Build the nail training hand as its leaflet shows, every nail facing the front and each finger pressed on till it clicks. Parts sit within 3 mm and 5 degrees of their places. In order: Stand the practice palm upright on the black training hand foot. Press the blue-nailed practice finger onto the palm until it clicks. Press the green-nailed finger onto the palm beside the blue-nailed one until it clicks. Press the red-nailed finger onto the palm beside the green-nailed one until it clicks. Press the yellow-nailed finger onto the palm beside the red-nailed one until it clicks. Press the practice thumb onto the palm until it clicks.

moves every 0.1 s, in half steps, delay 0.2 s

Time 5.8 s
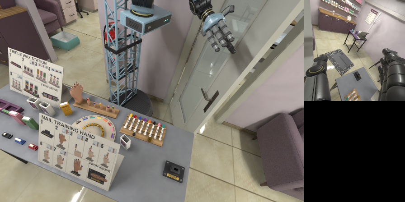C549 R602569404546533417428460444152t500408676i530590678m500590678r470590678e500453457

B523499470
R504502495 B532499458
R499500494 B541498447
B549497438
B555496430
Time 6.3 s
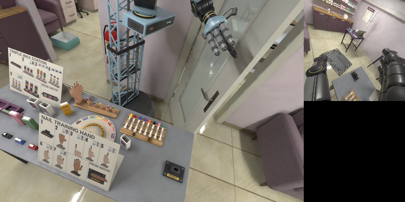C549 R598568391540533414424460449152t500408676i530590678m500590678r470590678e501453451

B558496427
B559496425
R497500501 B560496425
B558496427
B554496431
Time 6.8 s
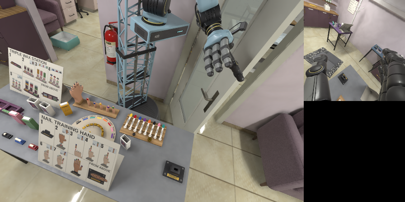C549 R581568349518533407414460469152t500408676i530590678m500590678r470590678e502453431

B548497439
B541498449
B532498460
B522499471
R500498504 B512499485
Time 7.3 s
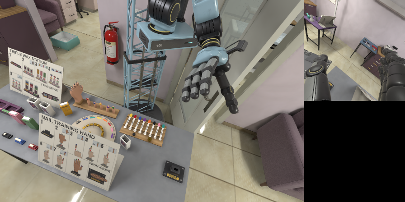C549 R556569314496533406409460489152t500408676i530590678m500590678r470590678e498453412

R504498504
hold
hold
hold
hold
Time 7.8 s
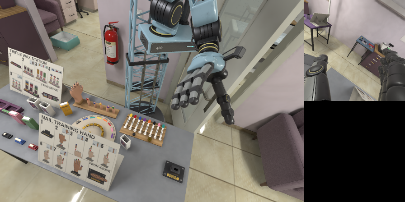C549 R550569307491533406409460494152t500408676i530590678m500590678r470590678e496453408

hold
R498498500 B500500500
R484496495t500504500i500496500m500496500r500496500
R465492491500502498500t500507500i500493500m500493500r500493500
R435490487502506496500t500510500i500491500m500491500r500491500
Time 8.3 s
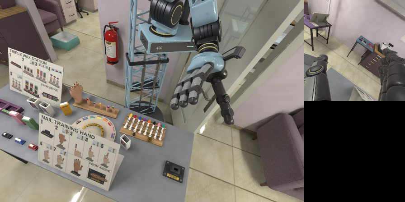C549 R550569307491533406409460494152t500408676i530590678m500590678r470590678e496453408

R413488486502506494500t500510499i500490499m500490499r500490499e472486552
R395492488502506494500t500509499i500490499m500490499r500490499e462488557
R384500496502506496500t500507500i500490500m500490500r500490500e458492555
R379506505504508494500t500506500i500490500m500490500r500490500e456496553
R381512512504510494500t500507500i500489500m500489500r500489500e454500549
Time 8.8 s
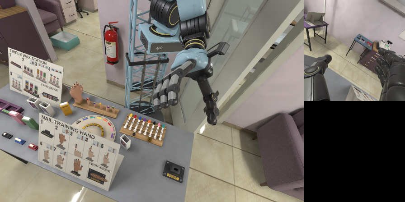C549 R533566304489535407407463497132t500421676i530576678m500576678r470576678e491450418

R383516516503510492500t500507500i500489500m500489500r500489500
R384520520503510492500t500508499i500489500m500489500r500489500
R384524524505510492500t500508499i500489500m500489500r500489500
R386526528504510494500t500509500i500489500m500489500r500489500
R388530530502510494500t500509500i500488500m500488500r500488500
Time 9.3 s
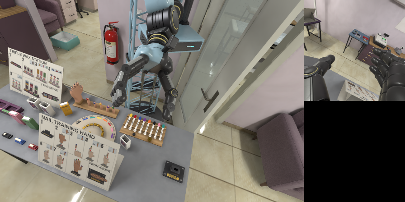C549 R503570307484538409405468503106t500431676i530560678m500560678r470560678e479451430

R389532532502510494500t500510500i500488500m500488500r500488500e435526543
R391532538502508494500t500511500i500490500m500490500r500490500e451518545
R393530544502508494500t500510500i500495500m500495500r500495500e485502535
R398528551502508494500t500510500i500497500m500497500r500497500e512488525
R404528557504510494500t500511500i500498500m500498500r500498500e521484520
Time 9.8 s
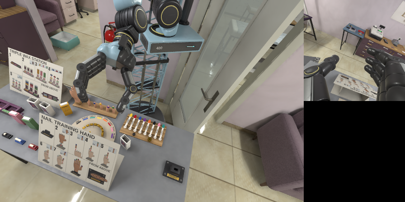C549 R474577315479542412404473510076t500443676i530542678m500542678r470542678e465456442

R403528565504510494500t500502500e523484518
R407526572505510492500t500511498i500492499m500492499r500492499e521484514
R412526576505510492500t500502500i500499500m500499500r500499500e523486512
R418522580504510494500e524486508
R422522587504510494500t500501501e524488506
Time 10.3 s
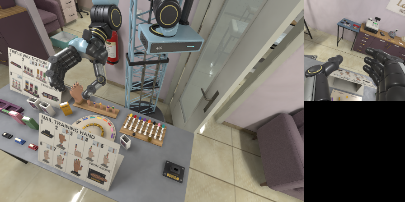C549 R449585331476546414404479516060t500455676i530538678m500538678r470538678e468453447

R425520591504510494500i500502500m500502500r500502500e524486504
R431520595505510492500t500502500e522490500
R435518598505510492500e520490497
R441516602504510494500e516492495
R444516604504510494500e513494493
